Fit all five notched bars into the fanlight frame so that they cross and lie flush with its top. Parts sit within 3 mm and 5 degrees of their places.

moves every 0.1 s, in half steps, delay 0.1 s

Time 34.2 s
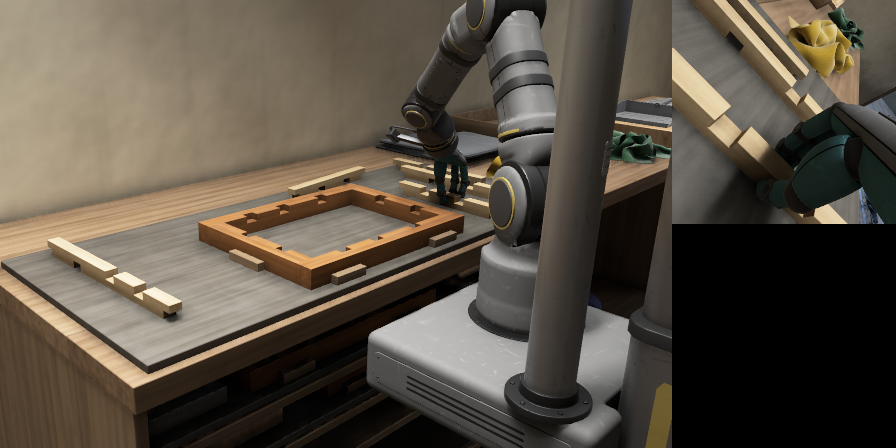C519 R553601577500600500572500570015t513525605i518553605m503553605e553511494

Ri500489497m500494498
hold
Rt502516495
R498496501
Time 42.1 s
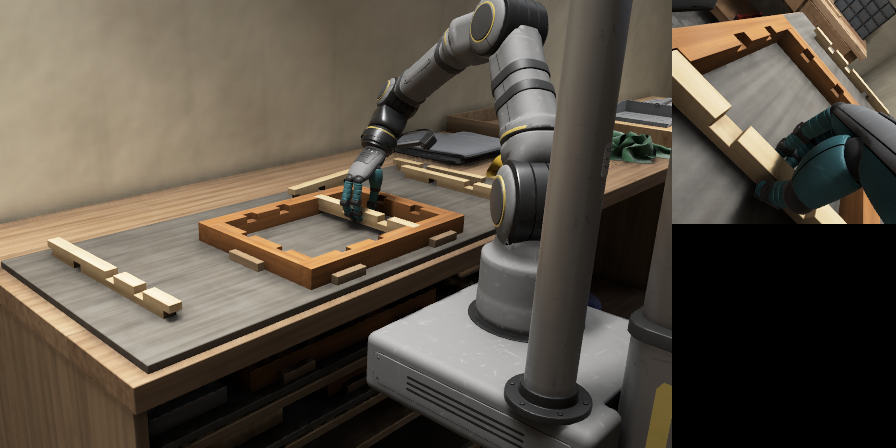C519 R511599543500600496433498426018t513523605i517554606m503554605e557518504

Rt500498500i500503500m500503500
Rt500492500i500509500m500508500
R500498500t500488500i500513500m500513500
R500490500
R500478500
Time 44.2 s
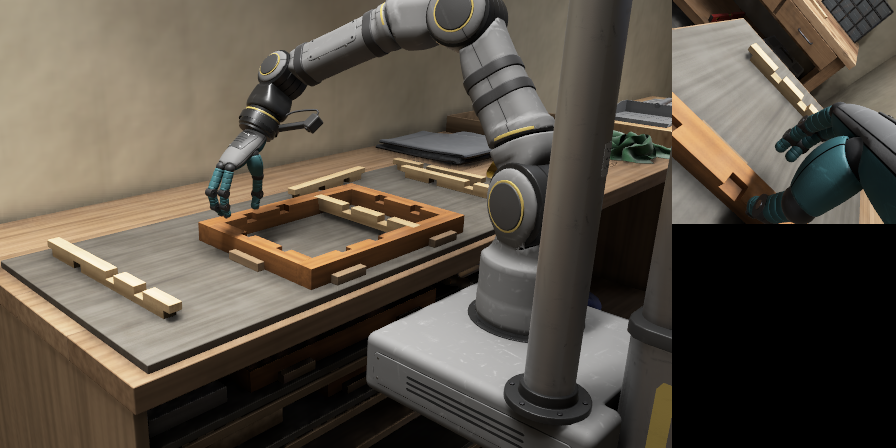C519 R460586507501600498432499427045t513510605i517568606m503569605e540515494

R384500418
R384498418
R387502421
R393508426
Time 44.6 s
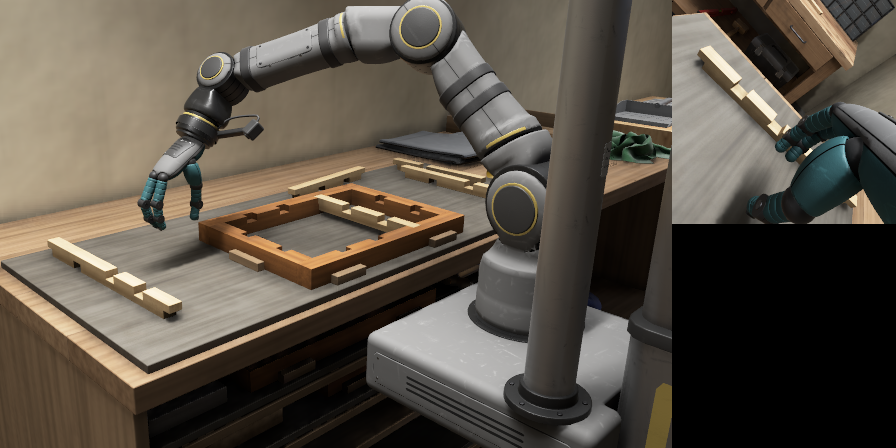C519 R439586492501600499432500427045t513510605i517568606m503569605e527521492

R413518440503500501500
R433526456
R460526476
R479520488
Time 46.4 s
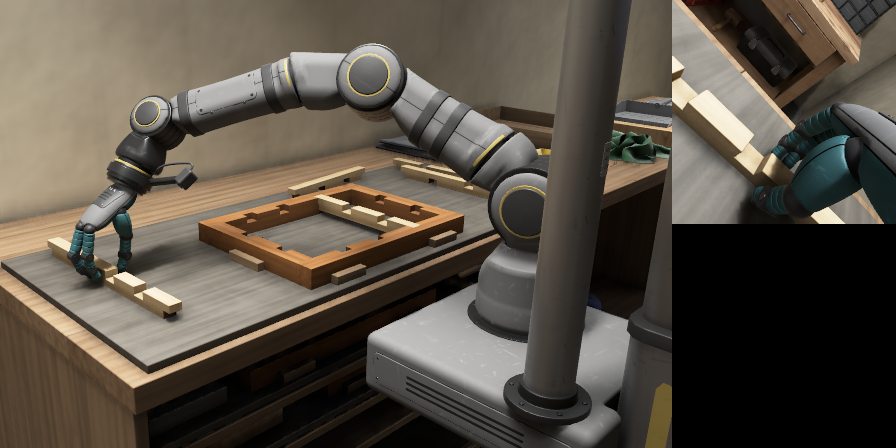C519 R420600478500600500431500428026t513519605i518557606m503559605e511536487

Rt500505500i500493500m500495500
Rt500505500i500496500m500495500
Rt500501500i500499499m500495500
Rm500494500
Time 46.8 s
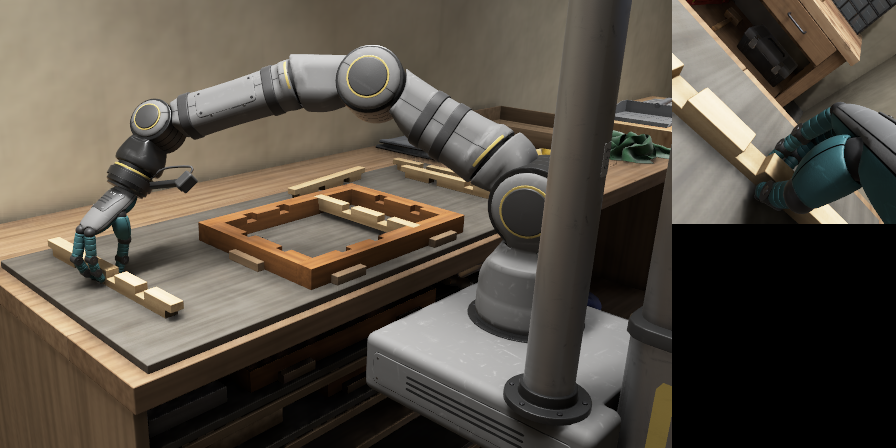C519 R420601478500600500431500428018t513523605i518553606m503554605e511536488

Rt500507498i499493498m500499499
Rt501514496i499490497m500498498
Rt502520494i499487496m500497497
Rt502520494i500487496m500495498
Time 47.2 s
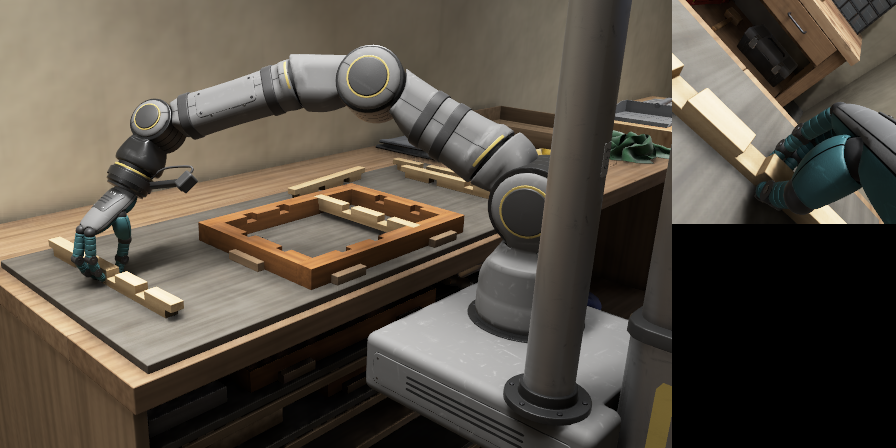C519 R420601478500600500431500428015t513523605i517551606m503552605e511536488

Rt502519494
hold
Rm501495498
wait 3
R503498501
hold
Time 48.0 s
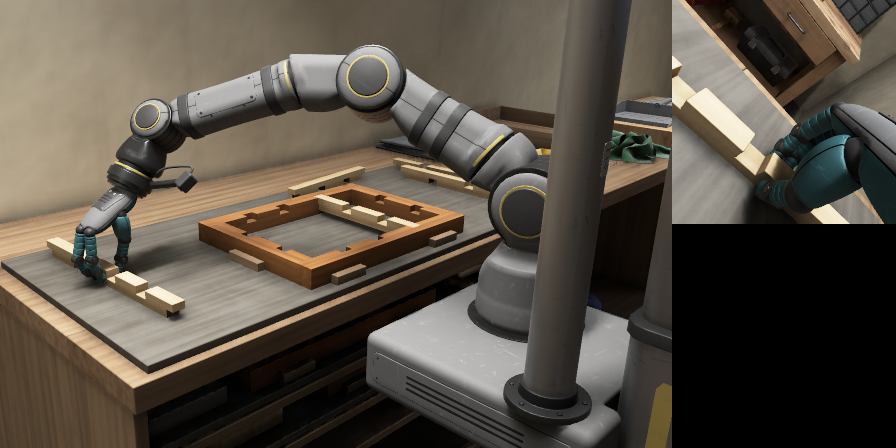C519 R420601478500600500431500428015t513524605i519551606m504552605e511536488

hold
R503486501
R503468501
R503442501
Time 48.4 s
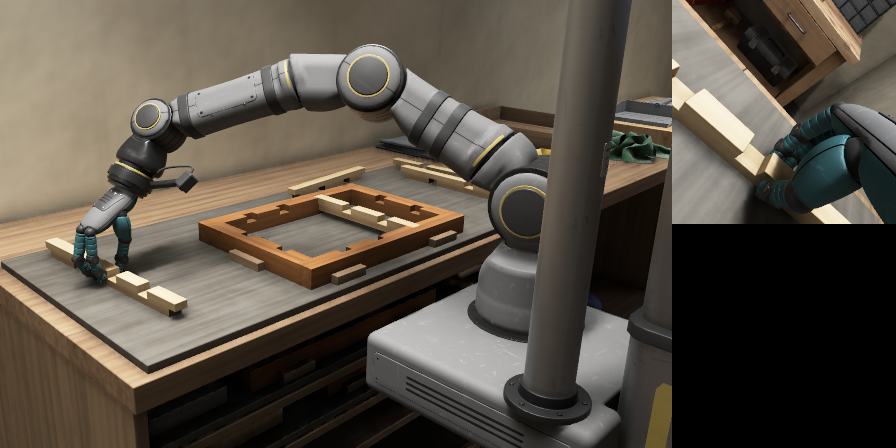C519 R420600478500600500431500428015t513524605i519551606m504553605e511536488

R503426501
R501430502
R501444502
R500468500
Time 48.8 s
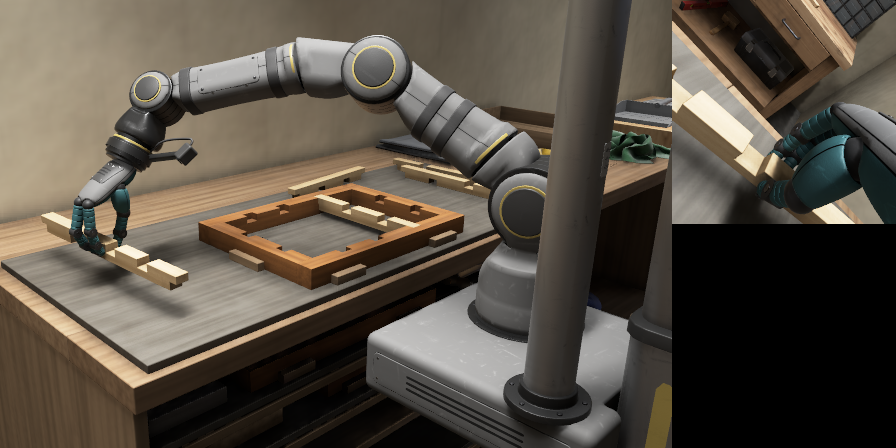C519 R420591478500600500431500428015t512524605i519551606m504553605e513533486

hold
hold
hold
B500499500
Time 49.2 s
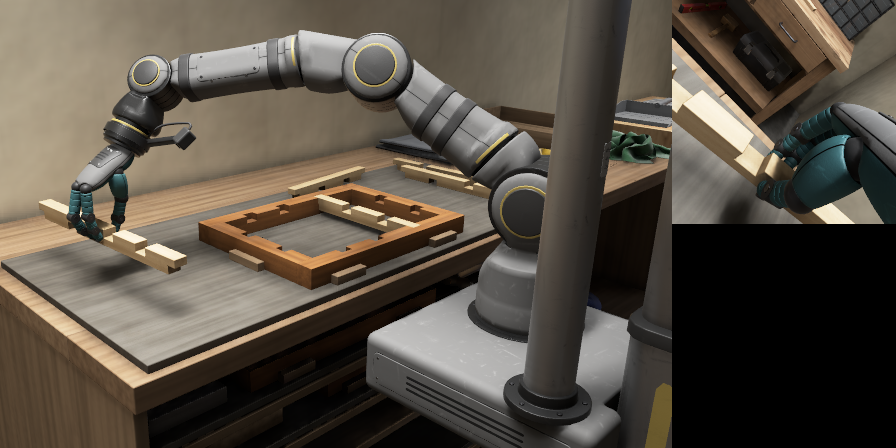C519 R420585478500600500431500428015t512524605i519551606m504553605e513532486

B500492500
B500479500
B500463500
R506496506 B499451499
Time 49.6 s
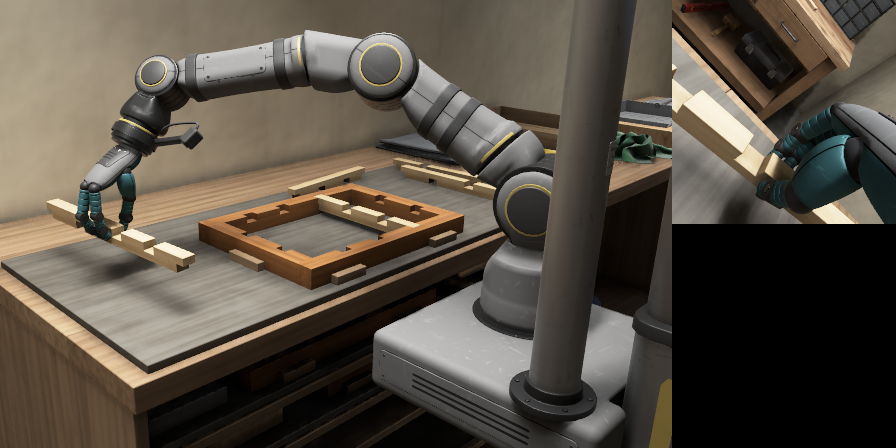C519 R423586481500600500431500428015t512524605i519551606m504553605e515532488

Rt503518494i498487495 B499443499
B499440499
B500441500
B500447500
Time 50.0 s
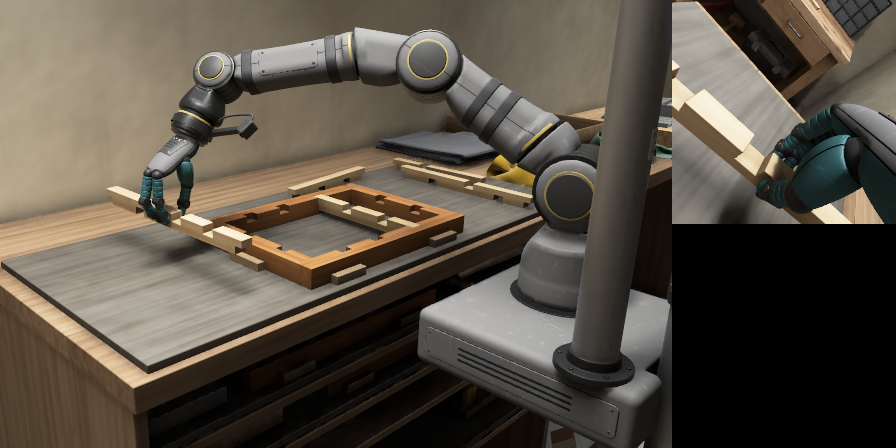C519 R441585499500600500431500428015t513524605i518551606m504553605e531532504

B500458500
B500472500
B500487500
hold
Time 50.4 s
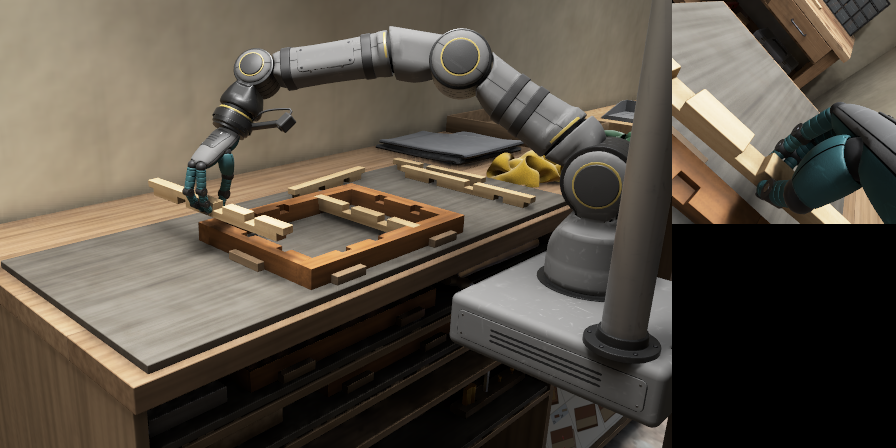C519 R451585509500600500431500428015t513524605i518551606m504552605e544532517

hold
hold
hold
R510498503500506500500
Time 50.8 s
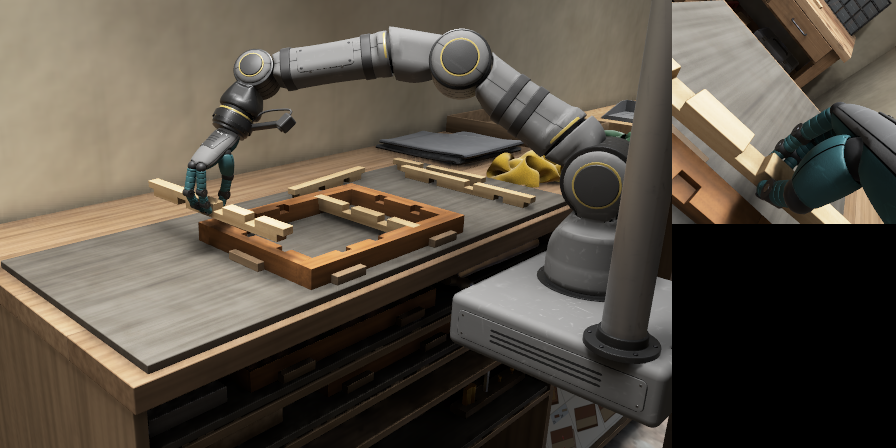C519 R452585510500600500431500428015t513524605i518551606m504552605e544532517

R521498505499516498500
R543496508501534497500
R562496514501550496500
R583498517502566493500
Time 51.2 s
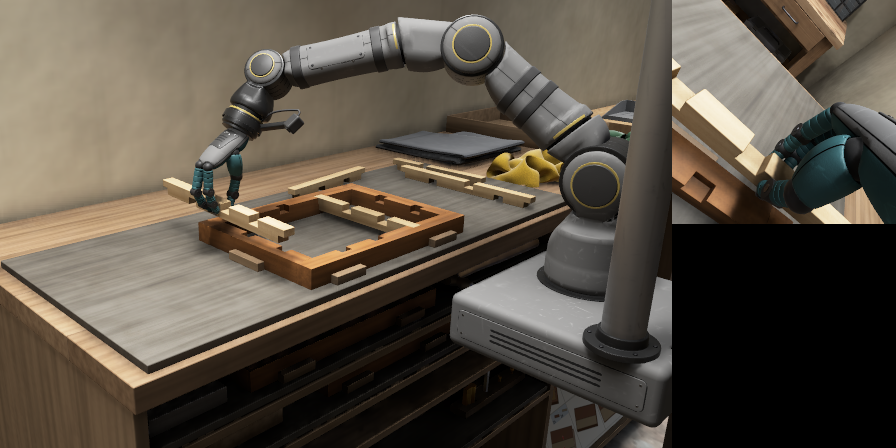C519 R456585510501600500422501437015t513524605i518551606m504552605e548527517

R595498522500576494500
R603498521499582492500
R605498522499582492500
R604500523497582492500
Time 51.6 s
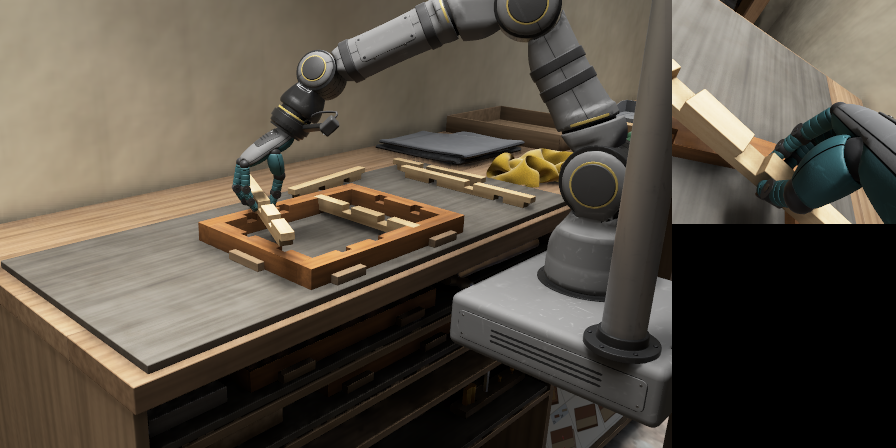C519 R470585513504600499404504473015t513524605i518551606m504552605e565511509

R603500521497582492500
R604500523495582493500
R601500521495582491500
R597502521495578493500
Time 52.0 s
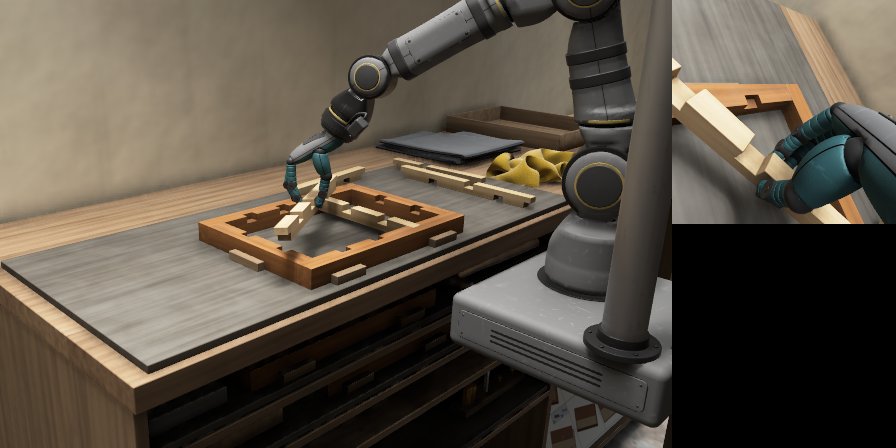C519 R491585517506600493405508529015t513524605i518551606m504552605e580503498

R590504519495574493500
R574508518496560495500
R553512513496544495500
R531512508499524496500
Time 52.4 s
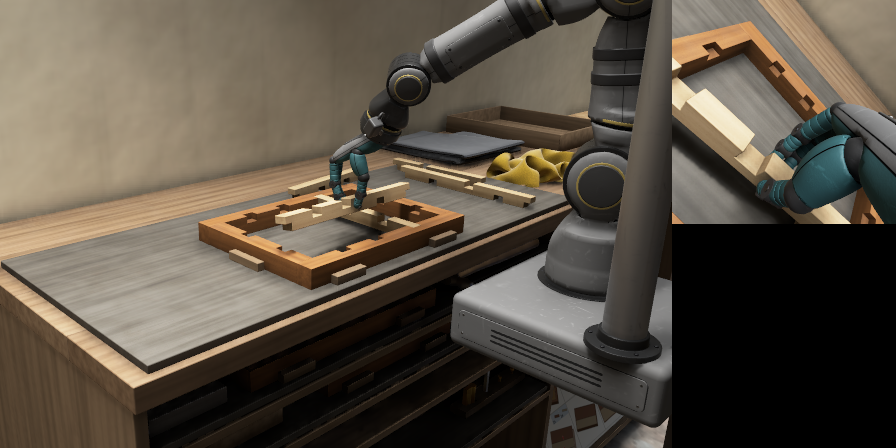C519 R506586520504599487425512565015t513524605i518551606m504552605e592502492

R512510504
R503504503
hold
hold
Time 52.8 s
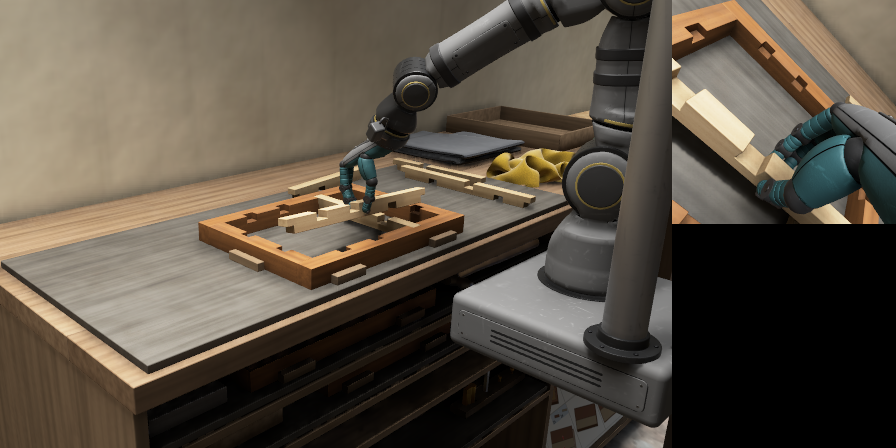C519 R508588521505599487430513571015t513524605i518551606m504553605e593502491

R503508501500502500500
R507516502499504503500
R507518502
R503512503
R502508506501500502500
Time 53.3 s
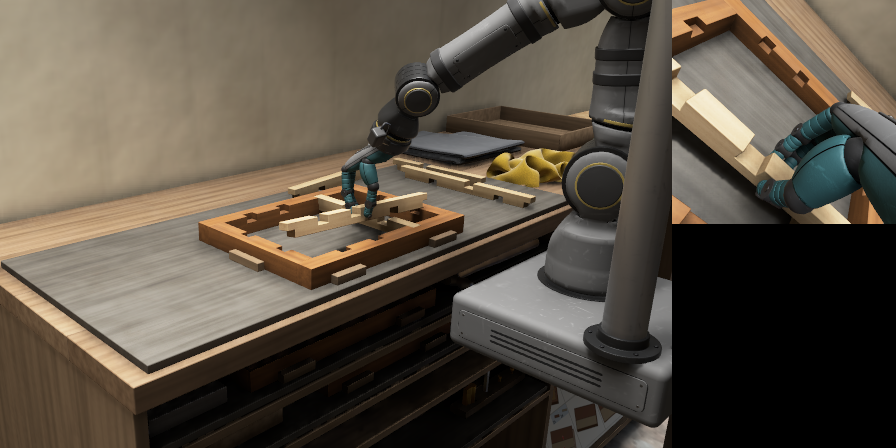C519 R509590521504599486431512572015t513524605i518551606m504553605e593502491

R505506507
R504508505503500497500
R501512502506500494500
R498518501508500493500
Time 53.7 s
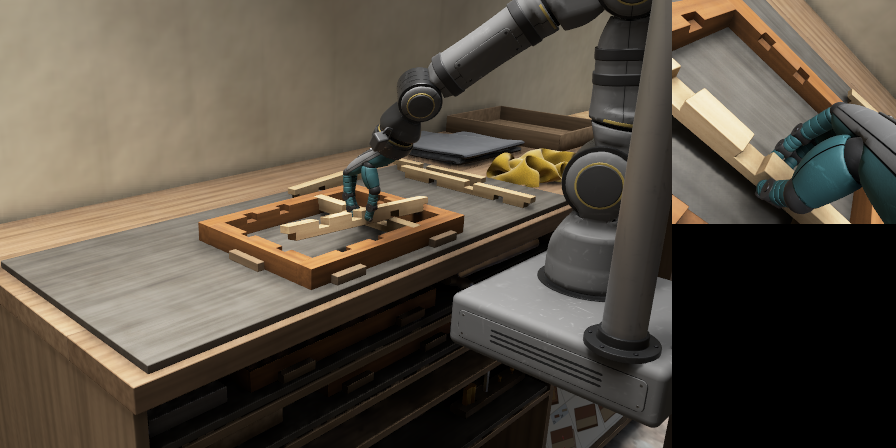C519 R510592521503599487431512572015t513524605i518551606m504553605e593502491

R497520499506500494500
hold
R500506500
hold
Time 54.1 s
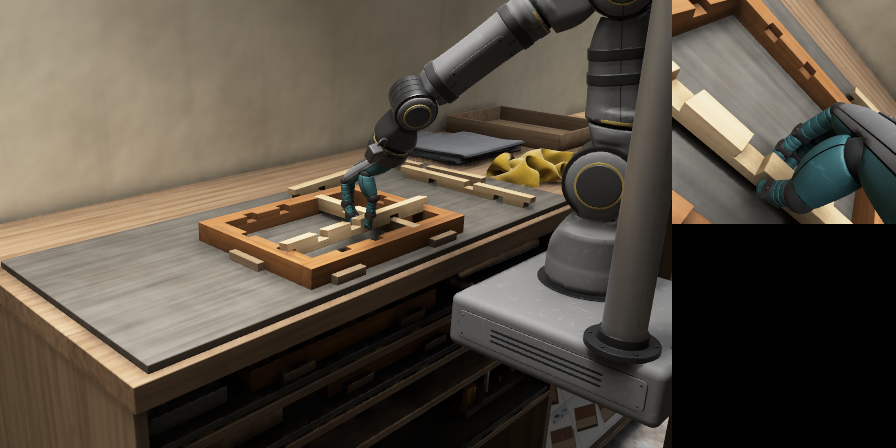C519 R509595521507599491432512572015t513524605i518551606m504552605e589502493

hold
hold
R501504502500498500500
R501508502
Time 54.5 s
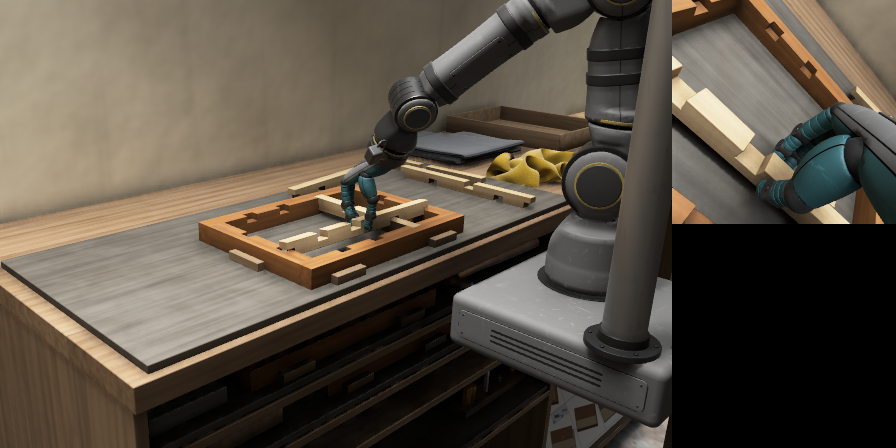C519 R509595521507599491432512572015t513524605i518551606m504552605e589502493

R499508504
R496504506
R494504508500500500500
R493504509
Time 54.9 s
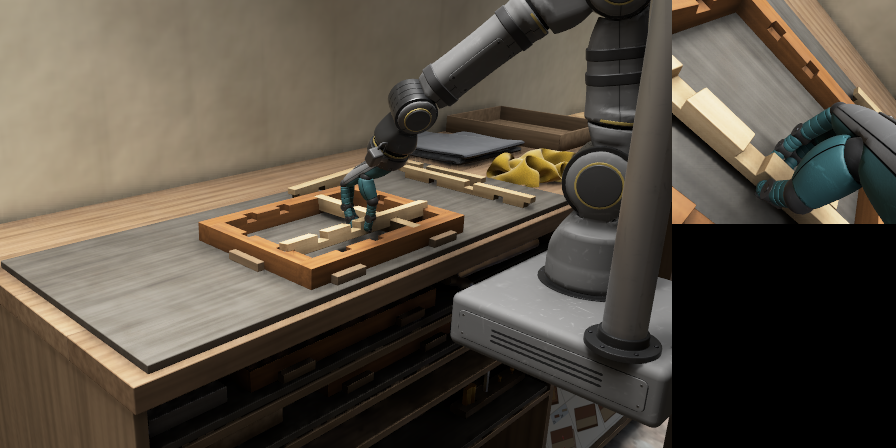C519 R509596521507599491431511571015t513524605i518551606m504552605e588502493

R494506508501500502500
R494506508504500505500
R499508504512500511500
R503508501516500515500
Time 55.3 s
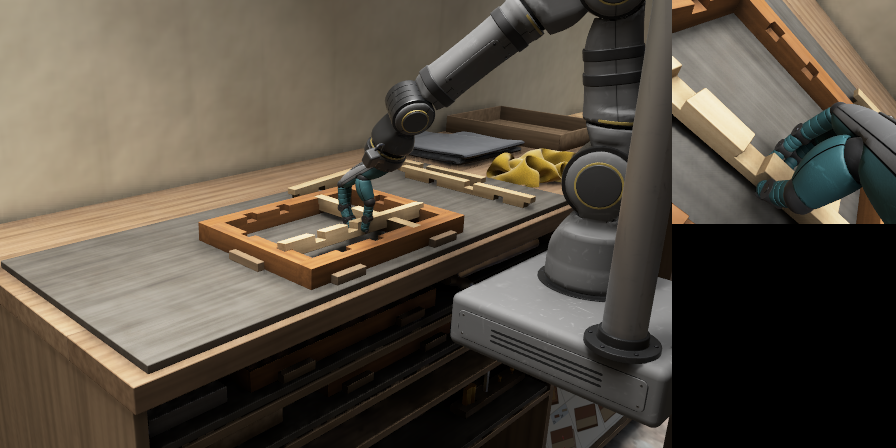C519 R508597522506599492431510571015t513524605i518551606m504552605e587502494

R504510499516500515500
R504512499
R502508499504500505500
hold
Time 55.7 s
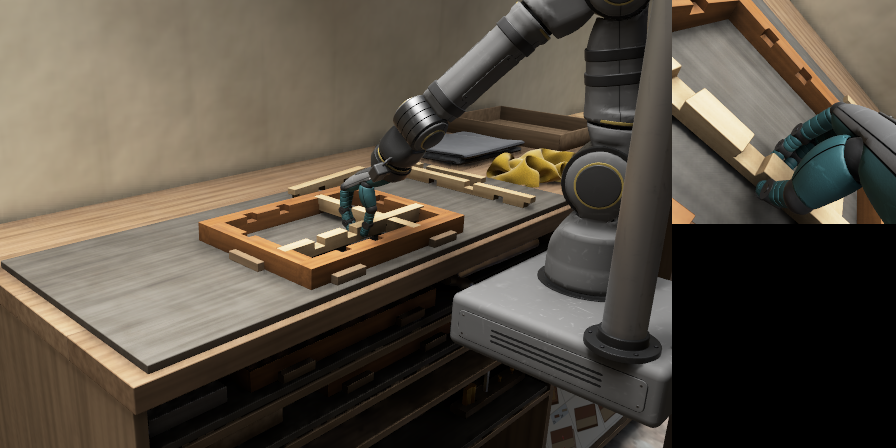C519 R508598522499600500430499572015t513524605i518551606m504552605e588502493

R501502502
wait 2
Rt501510498i500494498m500498499
R501500502t499500500i500499500m500499500
Rt500499500i500501500m500501500
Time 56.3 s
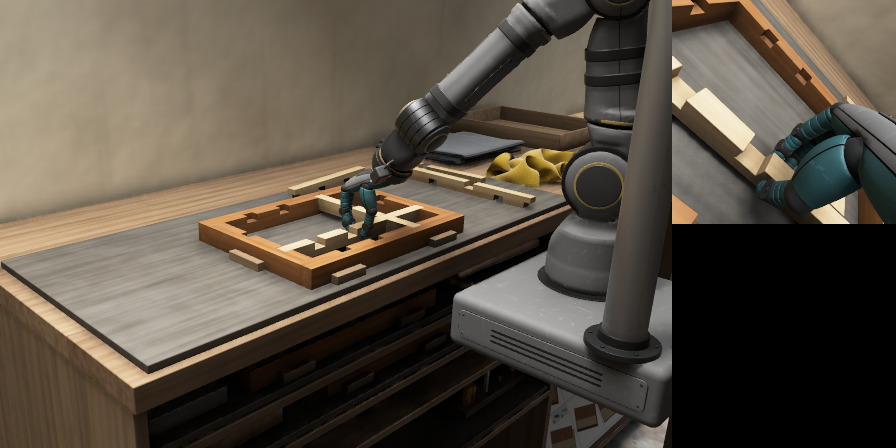C519 R508599522497600501430497572015t513523605i518551606m504552605e588502493

Rt500498500i500502500m500502500
Rt500498500i500502500m500503500
Rt500498500i500503500m500503500
Rt500493499i500510499m500508500
Rt500488499i500514499m500513500
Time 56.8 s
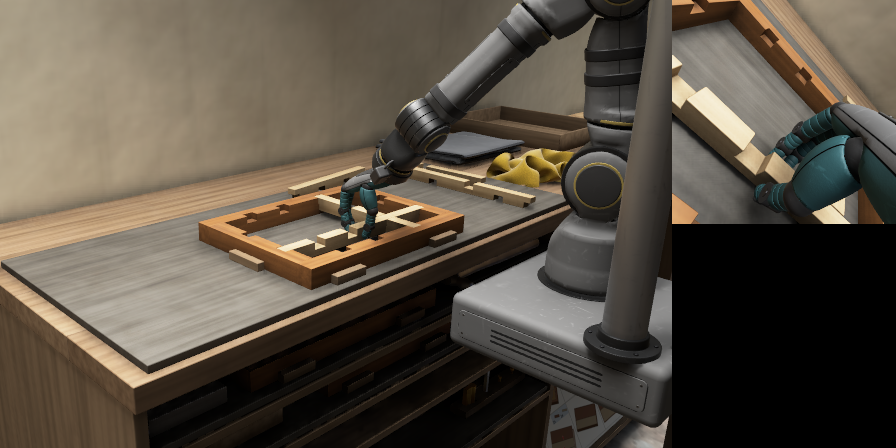C519 R508599522497600501430497572022t513520605i518555606m504556605e588502493

R501490502t500490499i500513499m500512500
R501478502t500494500
R501458504
R503440508500502500500
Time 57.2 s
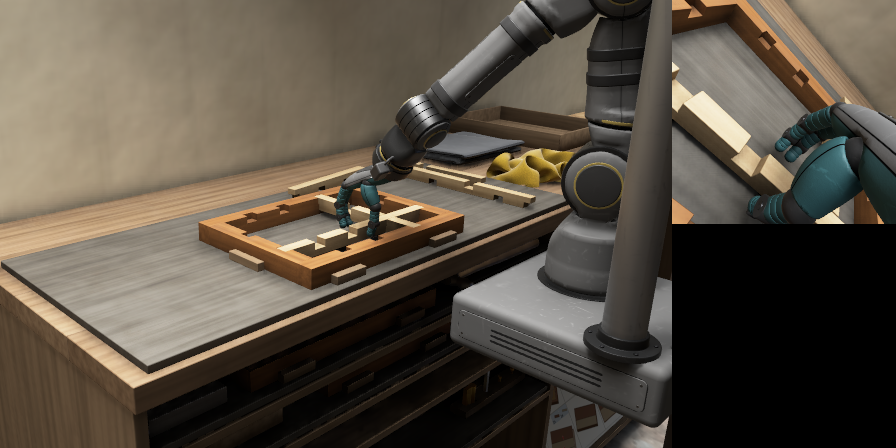C519 R508597522497600501430497572045t513510604i518568605m504568605e589502492

R511438524500510500500
R520448544500518500500
R533470575499530498500
R544486605499542498500
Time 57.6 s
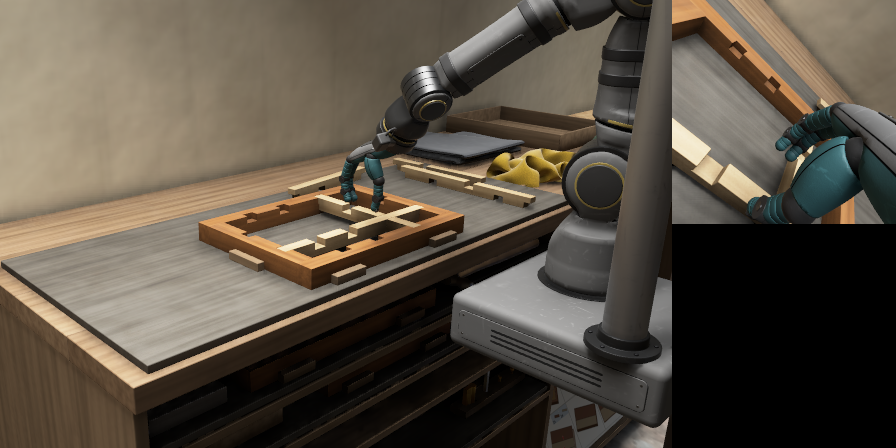C519 R510587527497600502436497576046t513510604i518569605m504569605e596502489

R553496625499550498500
R559500636500554500500
R562500637500556500500
R562500639500556500500
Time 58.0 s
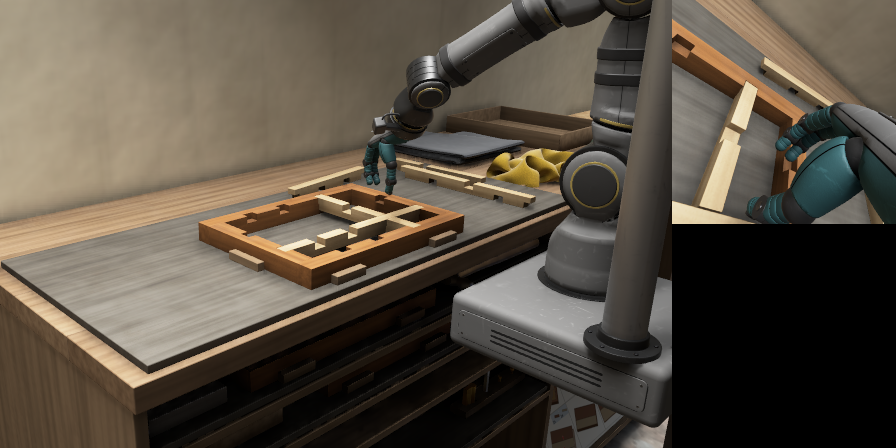C519 R520586549498600501461498592046t513510604i518569605m504569605e594502491

R562498639499556498500
R562498639499556498500
R562500639500556500500
R560500640502556499500
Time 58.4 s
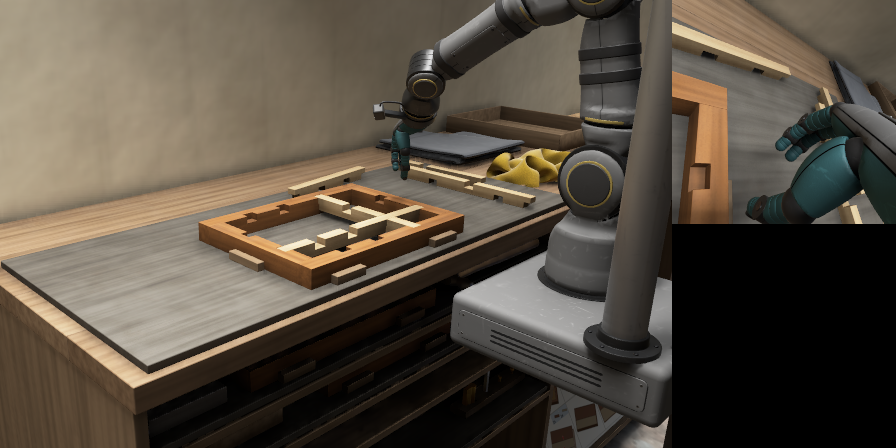C519 R531586573499600500494500600046t513510604i518569605m504569605e587502498

R561500642502556499500
R561500642502556499500
R562500639500556500500
R562500639500556500500
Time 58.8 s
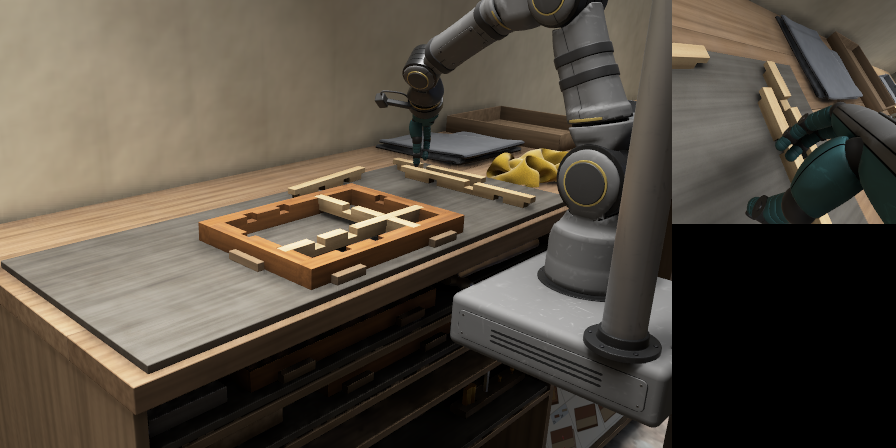C519 R541586598499600500529500596046t513510604i518569605m504569605e579506511

R559504636502554499500
R556510627502552499500
R546520605502544499500
R534526579502532499500
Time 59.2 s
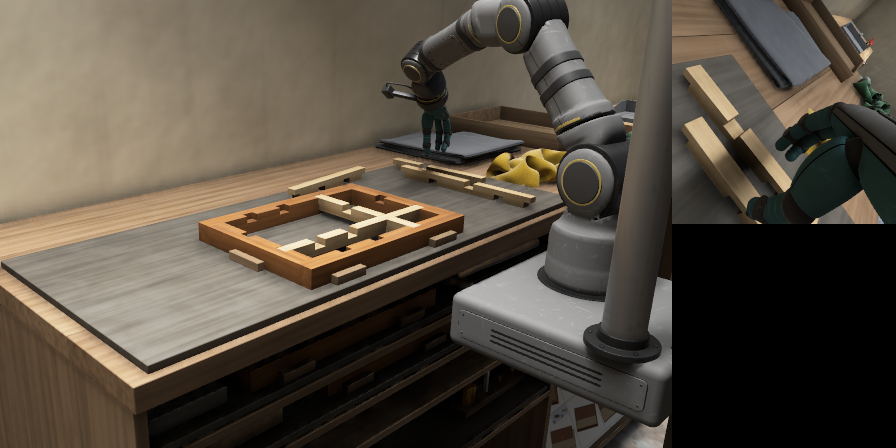C519 R552586621500600500558501581046t513510604i518569605m504569605e571517527

R520526550502520499500
R509522526
hold
R501506502
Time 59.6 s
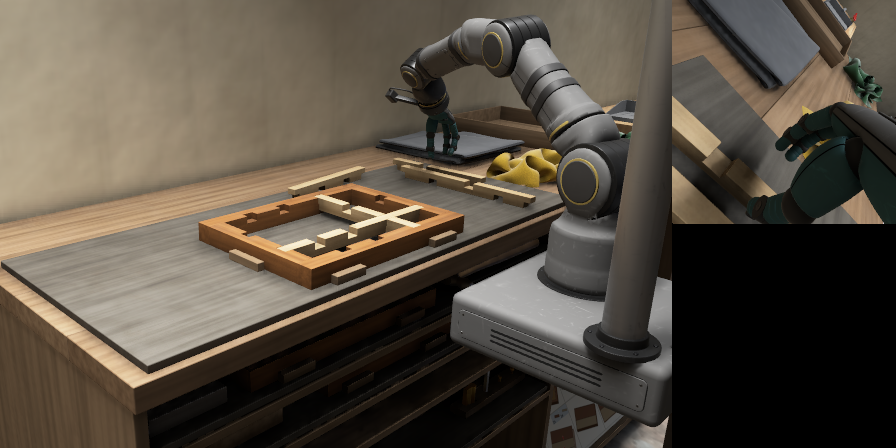C519 R556591629500600500568500574046t513510604i518569605m504569605e569526537

hold
hold
hold
R498516501t500505500i499496500m500496500
R498532501t500506500i499495500m500495500
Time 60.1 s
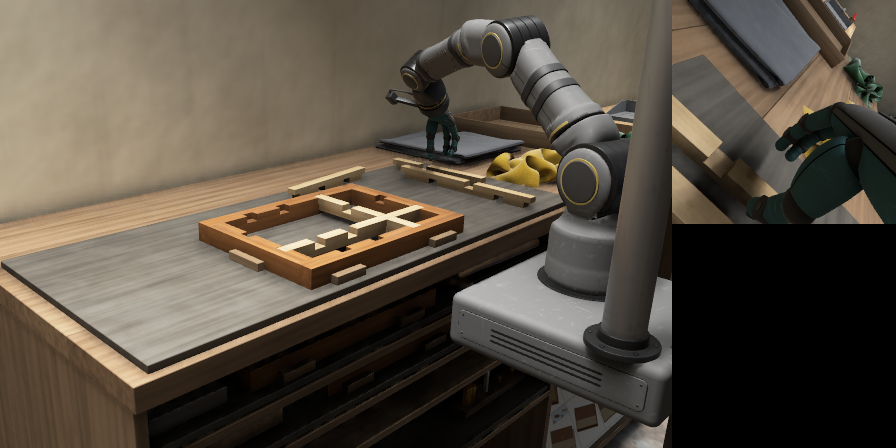C519 R556591629500600500568500574046t513510604i518569605m504569605e569527537

R498544501i500495500
R498540501t500505500i500495500m500495500
R500530500t500504500i500496500m500495500
R500520500t500504500i500496500m500495500
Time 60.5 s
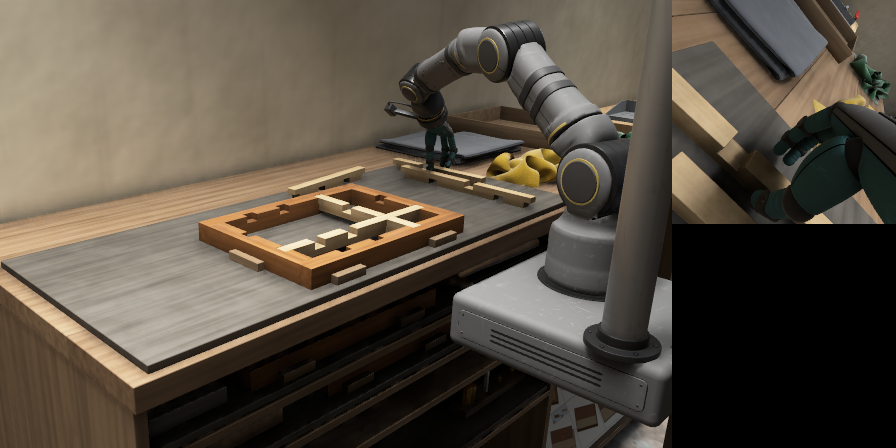C519 R555598630500600500568500574035t513515604i518564605m504563605e567528538

Rt500504500i500496500m500495500
R500504500t500504500i500496500m500495500
Rt500504500i500496500m500495500
Rt500504500i500496500m500495500
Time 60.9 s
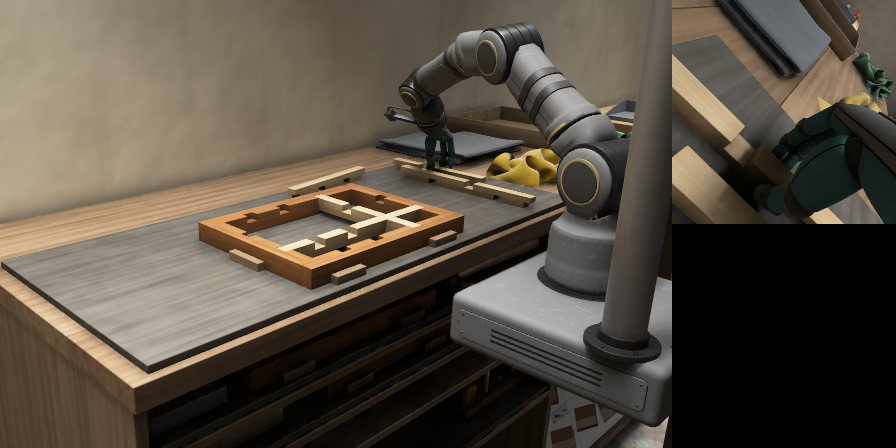C519 R555600630500600500568500574024t513520605i518558605m504556605e567529539

Rt500504500i500496500m500495500
Rt500504500i500496500m500495500
Rt500499500i500496500m499500500
Ri500496500
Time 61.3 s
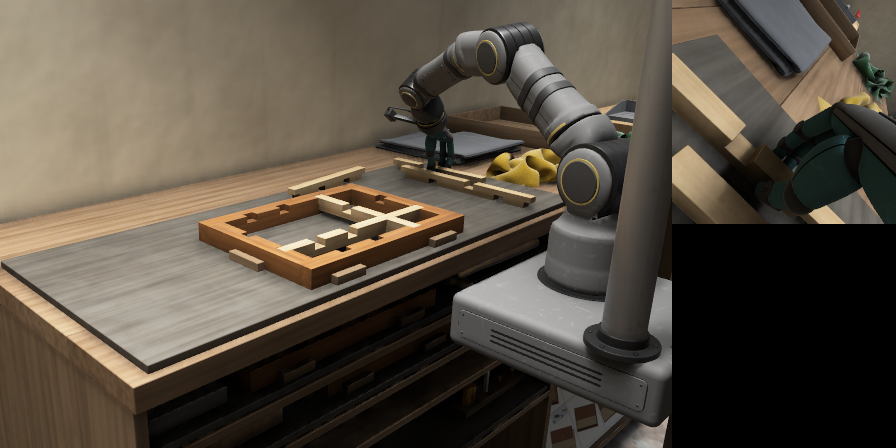C519 R555600630500600500568500574017t513523605i518553605m504553606e567529539

Rt500502499i500501500m500498499
Rt500510498i500498499m500496499
Rt501516496i500494498m501494498
Rt501519495i500490497m500493498
Rt501517495m500493497
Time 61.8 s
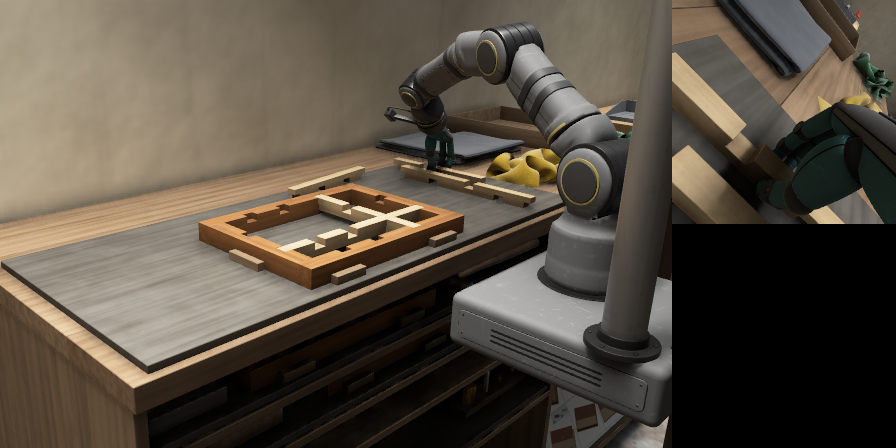C519 R555600630500600500568500574015t513524604i518552605m504552606e567529539

R500496500
R500486500
R500470500m501493497
R499446498
R495430491
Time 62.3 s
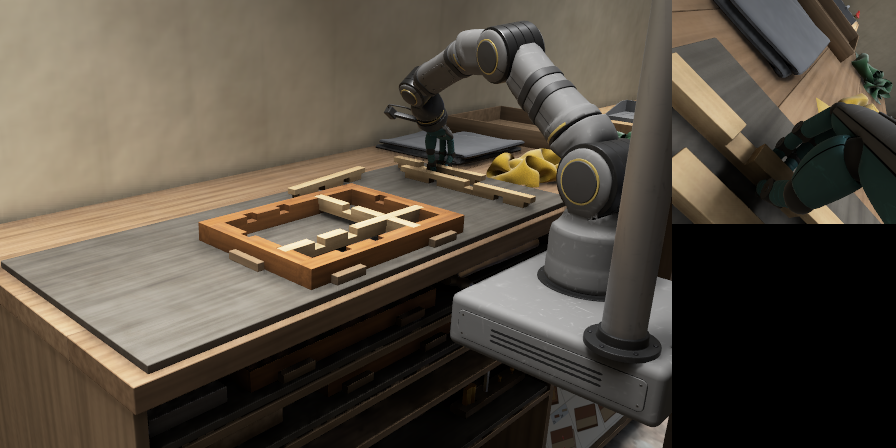C519 R555598629500600500568500574015t513525605i518552605m503552605e567529538

R482432473498500501500
R467448448
R448470419496502499500
R433486394496502499500
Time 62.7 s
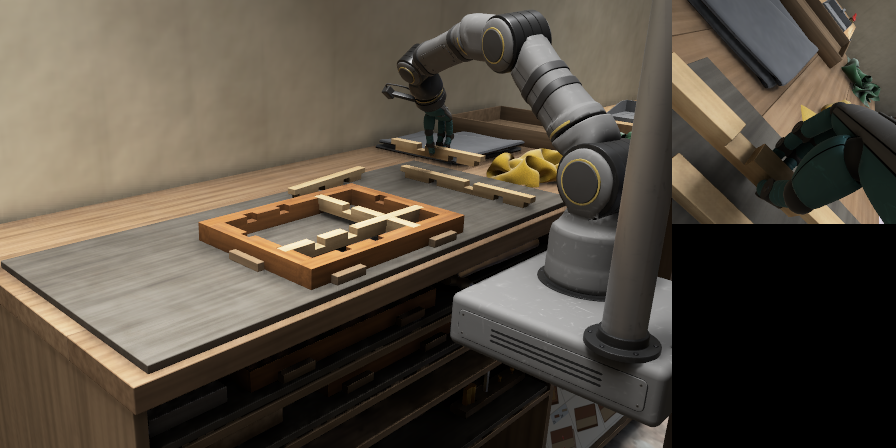C519 R552587625499600500568500574015t513524605i518552605m504552606e568524534

R422496377494502500500e496458440
R419500367494502500500
R416500366494502500500
R416500366494502500500
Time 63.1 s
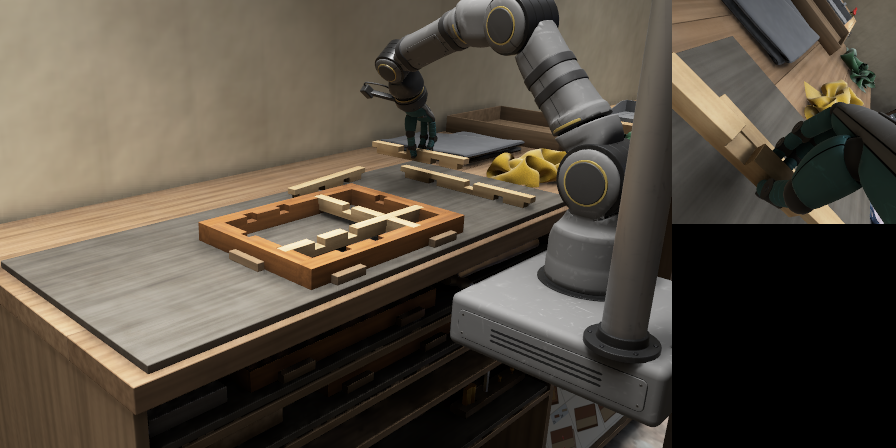C519 R540586605499600498568502573015t513524605i518552605m504552605e567516523

R415500367492502501500
R416500366
R414500365492502503500
R416500364
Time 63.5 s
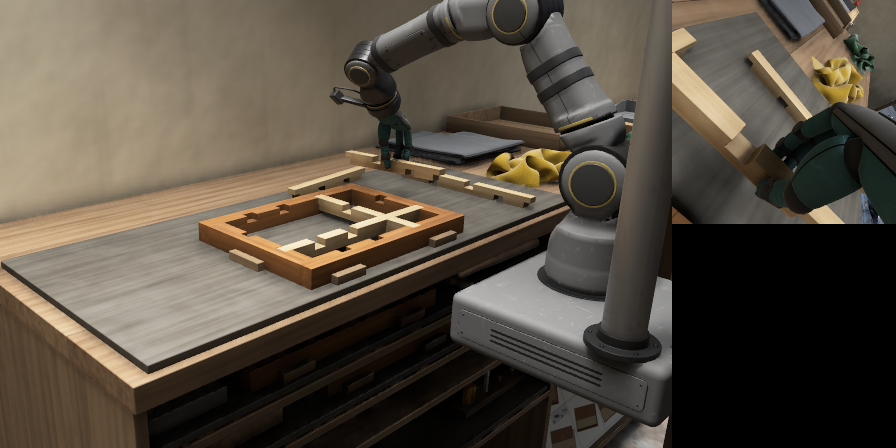C519 R526586584499600495569505572015t513524605i518552605m504552605e565512514

R414500365494502500500
R416500366494500500500t502516495i499491497
R415500367492500501500
R416500366
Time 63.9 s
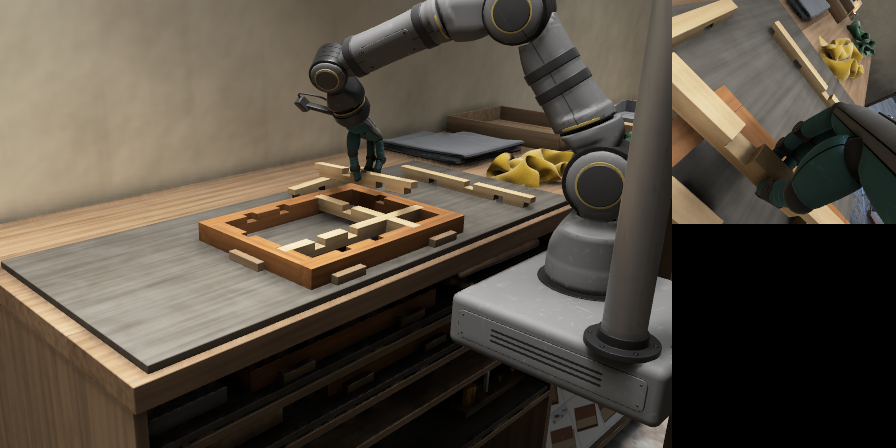C519 R509586557498600491569508572015t513524605i518552605m504552605e561513508

R416500366494502502500
R418500370494502502500
R422502375492502503500
R428504386
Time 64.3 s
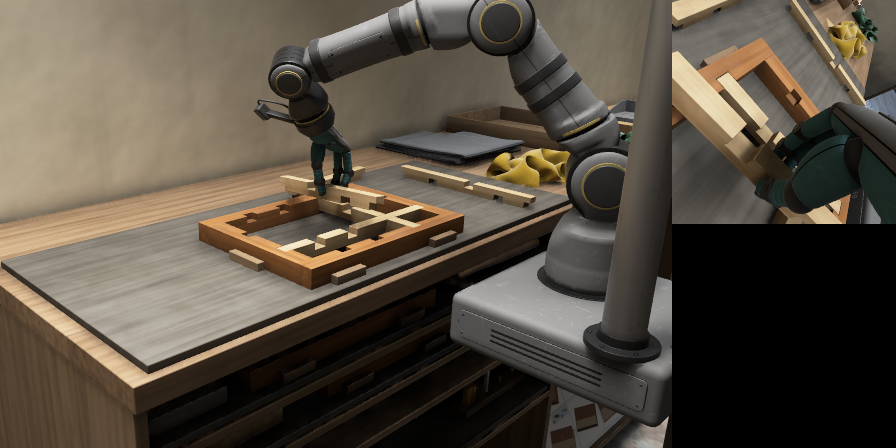C519 R494586533497599488570511571015t514524605i518552605m504552605e554516503

R441508406
R457510433496500501500
R477508464
R490506484
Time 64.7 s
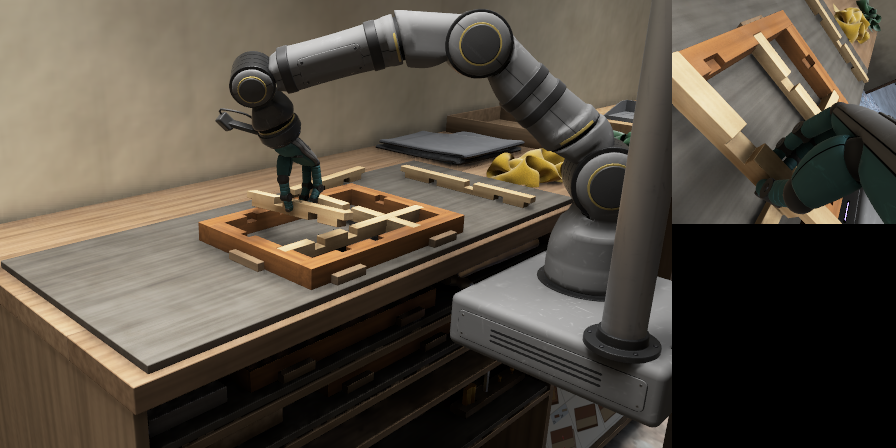C519 R483587515497599486570512570015t514524605i518552605m504552605e545523498

hold
hold
hold
hold
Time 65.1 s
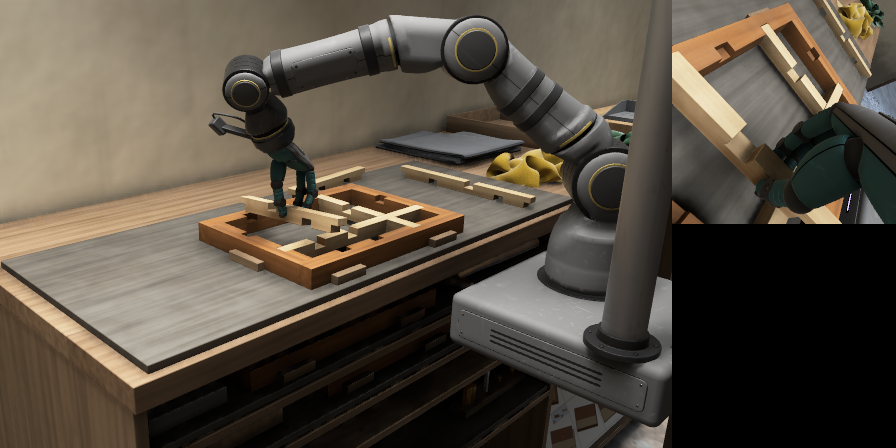C519 R482588513496599485570514570015t514524605i518552605m504552605e544525497

hold
hold
R501498504
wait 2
R503506503500496500500
R503514503500494500500
R503516501
R501512502
